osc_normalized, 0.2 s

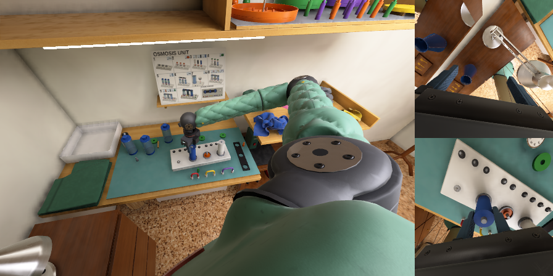R 600 -382 139, 0 0 -100, 23 -97 0, 39. L 469 496 513, 0 0 -100, 0 -100 0, 110. Base. Head -43 46. Camera 116 -53 836, 50 -47 -72, -68 -73 0

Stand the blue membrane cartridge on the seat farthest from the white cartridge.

[0.001, 0.003, -0.028, -0.004, 0.003, -0.016, 0.41, -0.003, 0.001, 0.001, 0.000, 0.000, 0.000, -1.00, 0.000, 0.000, 0.000, 0.000, 0.000]
